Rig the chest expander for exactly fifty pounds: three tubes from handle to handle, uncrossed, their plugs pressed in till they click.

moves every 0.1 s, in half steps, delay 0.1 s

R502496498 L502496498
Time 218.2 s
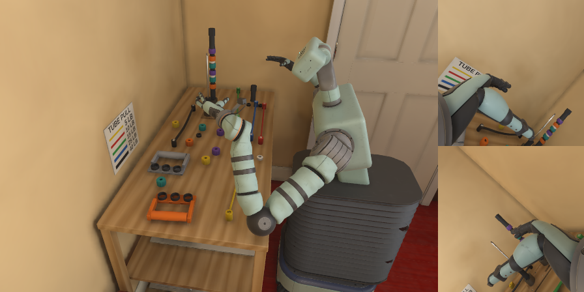C533 R574621629419483445446489583081t513490603i518589604m503590605e669681604 L498612497510497599599512491081t513510603i518411604m503411605e535675411

R504490499e506488501 L504490499e502486490
R507476497500500502500e514468501 L507474497500500502500e511458476
R507460495502500502500e520448502 L509456496502500502500e520434469
R509448498e521434506 L509446496e522422472
R506442499e520428512 L505442497e519418477
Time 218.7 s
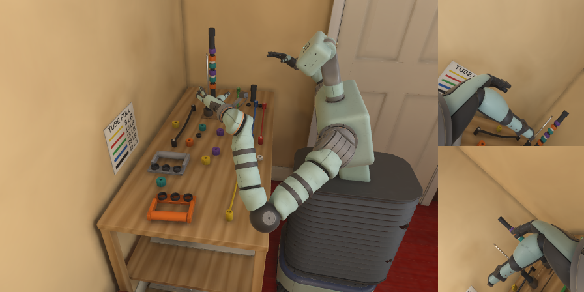C533 R575612629419482444446487583081t513490603i518589604m503590605e673671605 L500603497510496599599513491081t513510603i518411604m503411605e538662405

R500450498e516436511 L500450498e517428485
R498460500e511446506 L498462500e518442489
R498462500e511448506 L498464500e518446491
R498460500e511446506 L498462500e518444493
R500462500e511448506 L498464498e518444493
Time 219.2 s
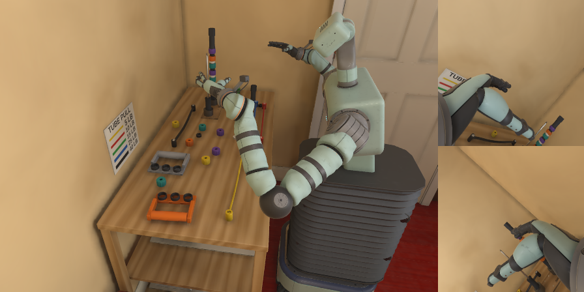C533 R575600629419482444446488583081t513490603i518589604m503590605e677655607 L499591497510496599599513491081t513510603i518411604m503411605e543644401

R500472498e510456502 L498474498e520452492
R496488499498500498500e506470499 L496492499498500498500e515468495
Le507488497
R500500500
hold
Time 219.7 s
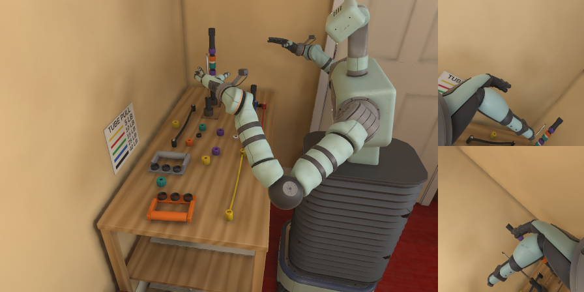C533 R574598629419482445446489583081t513490603i518589604m503590605e678649607 L498589497510497599599511491081t513510603i518411604m503411605e547637400

hold
R497506495t500501500i500499500m500499500 L506502491t500499500i500501500m500501500
R489522496501502496500t500506501i500494501m500493500 L507514483t500494501i500506501m500507500
R480544498502506488500t500511501i500488501m500488500 L508528471496498499500t500489501i500512501m500512500
R475566501502512482500t500515501i500486501m500488500 L510540461490496498500t500485501i500514501m500512500
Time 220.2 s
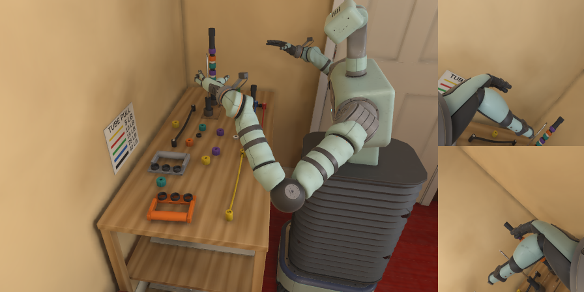C533 R571604629417486446447491584076t513495604i518583605m503584605e679648606 L499593494509498600599511491076t513505604i518417605m503416605e550638396

R473574501503516474500t500513500i500488500m500488500e526452511 L510544459484494499500t500487500i500512500m500512500
R472574498504516470500t500511500i500490500m500489500e509468514 L512540462480492498500t500489500i500511500m500512500
R466570497504516468500t500513500i500492500m500494500e476518507 L511538466478492496500t500494500i500503500m500503500
R460564498504518468500t500503500i500499500m500499500 L509536467476490495500t501476496i500515498m500509498
R454560495504518468500t500504500i500498500m500498500 L508534469476490495500t500497500i500503500m500503500
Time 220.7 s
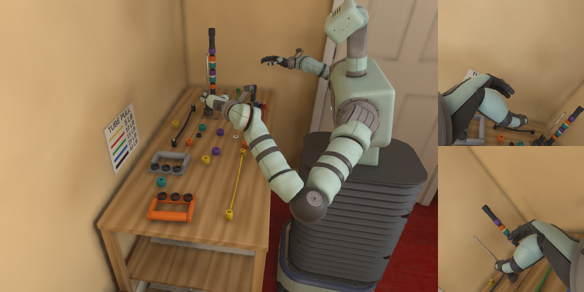C533 R561626629409511460459501591044t513513605i518568606m503571605e676649608 L501606484501517599600507498044t513488604i518432605m504430605e560633385

R451558492504518468500t500498500i500500499 L508532471476492495500t501485498i500510499m500507499
R445556489504520468500i500499500 L508530471476492495500t499508501i500496501m500500501
R442552484502518468500 L508530469476490495500
R438548481502518468500 L510530471476490495500i500495500
R436548481505518466500 L510528471476490495500
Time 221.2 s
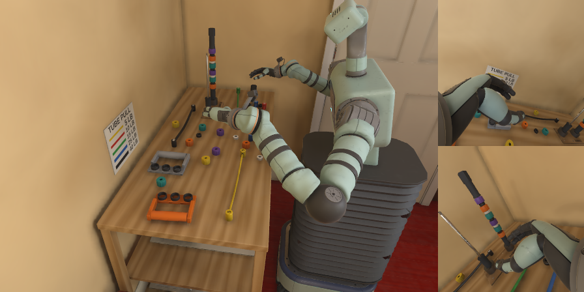C533 R544643626411539476477508597045t513511605i518568605m503569605e655658613 L502616475494538592600502506039t512486604i518434606m504433605e567625378

R433546480505518466500 L508530471475490495500t500502500
R431542478502518468500 L508532471475490495500
R429540476502518468500 L508534469476490495500
R428538473504518468500 L511536467476492495500
R424536470504518468500e371510470 L511540464476492495500
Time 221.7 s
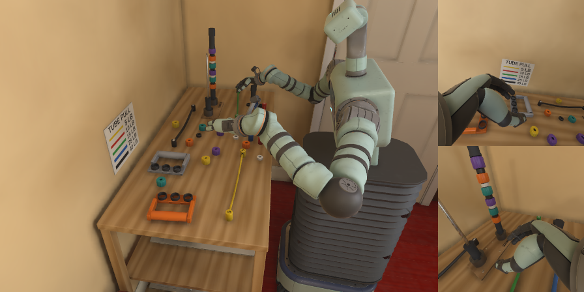C533 R524657620425565492497509600045t513511605i518568606m503569605e623662613 L504627467488559580599500515042t512488604i518434605m504433605e572616374

R425534469502516470500e375504461 L510544461478492496500
R433532470503512476500e398502457 L510546461484494497500
R444530474503508484500e428496463 L509540465490496498500
R462522484502506492500e457494479 L509526475
R481514494e479496492 L507514485
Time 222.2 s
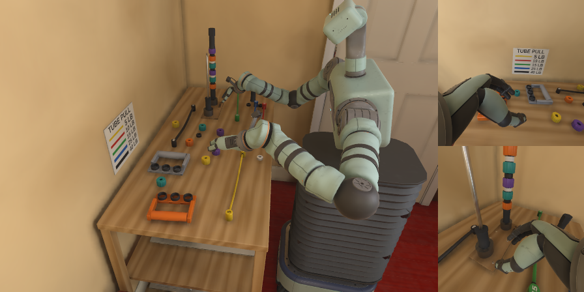C533 R507667614439579502510505599045t513511605i518568606m503569605e599662604 L506639457486569571598500520042t512488604i518434605m504433605e579616371

R494508499 L506506493
hold
hold
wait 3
R504494501 L504494501
hold
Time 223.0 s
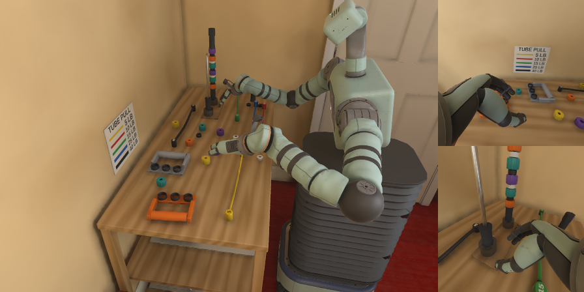C533 R506668613438579502510506599045t513511605i518568606m503569605e598662604 L506640456486569571598500520042t512488604i518434605m504433605e580616370

L504494501
L504496501
hold
hold
B501505500
B502514501
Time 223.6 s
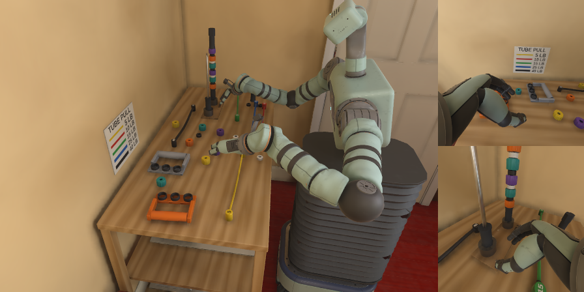C533 R506668613438579501510506599045t513511605i518568606m503569605e598662603 L506640456486569571598500520042t512488604i518434605m504433605e580616369

B504524502
B506533503
B508542504
L499498494500500500500 B509550504
B510556505
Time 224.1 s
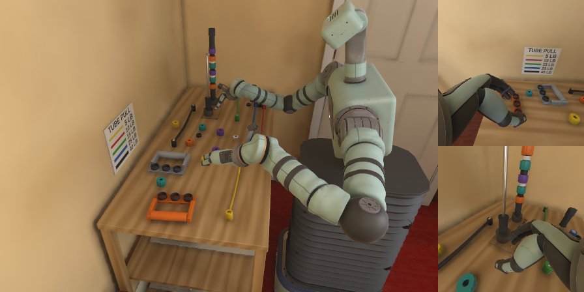C533 R497668593438579501509506599045t513511605i518568606m503569605e589662584 L498640435485569571598500521042t512488604i518434605m504433605e574616350

B510560505
B511563505
B511564506
L502498498 B511564506
B511561505
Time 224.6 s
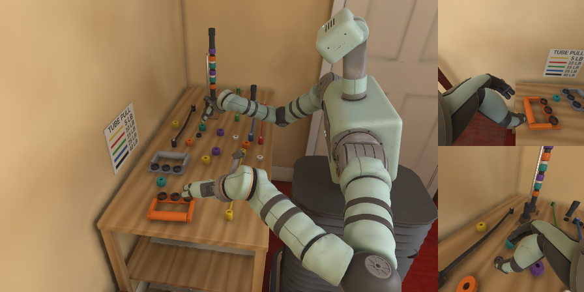C533 R481668556439579500506506600045t513511605i518568606m503569605e573662550 L486640399483569570597500523042t512488604i518434605m504433605e563616316

B510558505
R503498505 B509552505
B508545504
B507536503
B505527502
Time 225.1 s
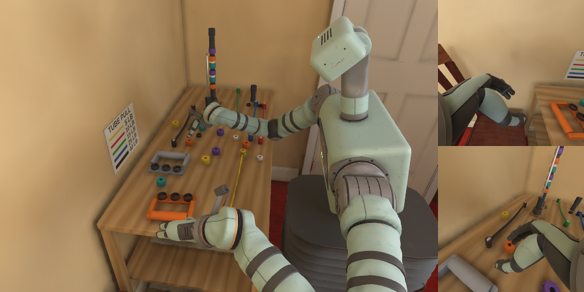C533 R469667528439579499505505600045t513511605i518568606m503569605e562662523 L477640371482569570597500525042t512488604i518434605m504433605e555616289

B503517501
B501507501
hold
hold
hold
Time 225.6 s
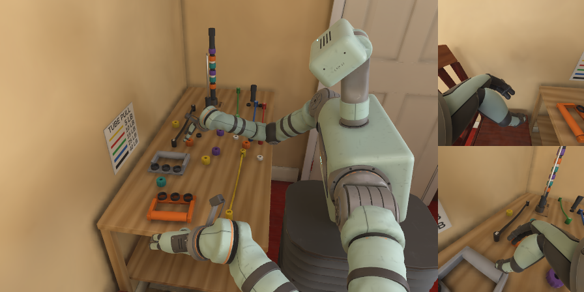C533 R468668524438579498505506600045t513511605i518568606m503569605e560662519 L476640367482569570597500525042t512488604i518434605m504433605e554616285

hold
hold
hold
hold
hold
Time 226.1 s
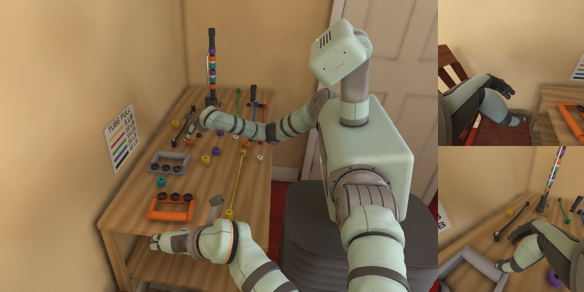C533 R468668524438579498504506600045t513511605i518568606m503569605e560662519 L476640367482569570597500525042t512488604i518434605m504433605e554616285

R496504499 L504500499
R487512495501502496500 L505502495
R480516490502506488500 L506504493498498500500
R476520489501510484500 L506506493494498499500
R472524488502512480500 L507506493494498499500
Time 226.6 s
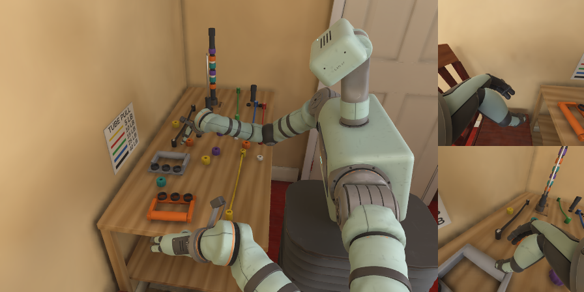C533 R463672522445583502509504599045t513511605i518568606m503569605e554661514 L476642365482570569597500526042t512488604i518434605m504433605e555616285

R472524488502512478500 L507506493494496499500
R475526491504510482500 L507508493
R477528493503506486500 L509506494496498499500
R482522498 L507502495
R491514502 L504500499
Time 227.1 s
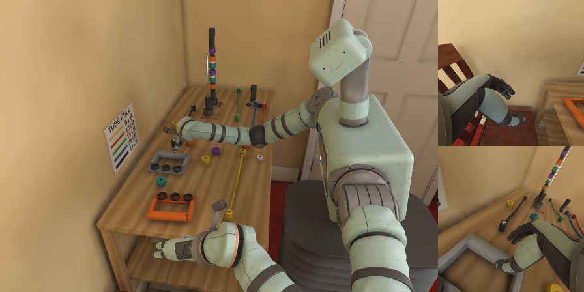C533 R456680520459591507517500599045t513511605i518568606m503569605e543657506 L477644363481573565596500528042t512488604i518434605m504433605e557616284

R500506502500500500500
R502500500
hold
hold
R496504501
R491512504
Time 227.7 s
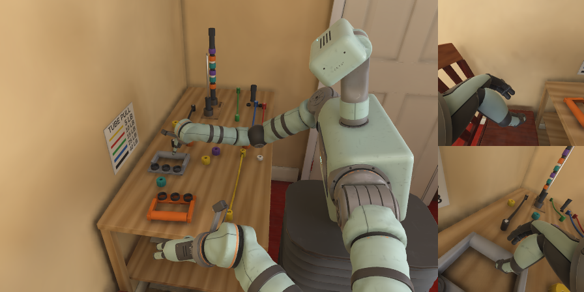C533 R455682520459591507517500599045t513511605i518568606m503569605e542657506 L478644363481573565596500528042t512488604i518434605m504433605e557616284

R487520504
R483526503500500502500e486484499
R485528503
R491524502
R496516501
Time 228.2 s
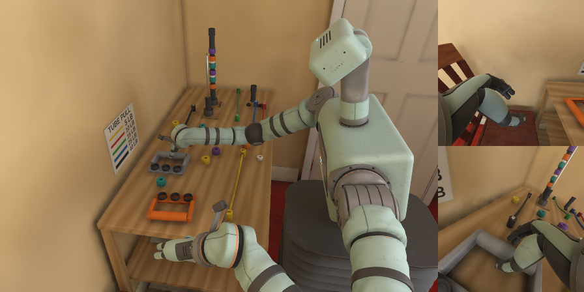C533 R451689521458591507517500598045t513511605i518568606m503569605e539654505 L477644363481573565596500528042t512488604i518434605m504433605e557616284

R498508502
hold
R502498500
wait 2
Rt500505500i500495500m500495500
hold
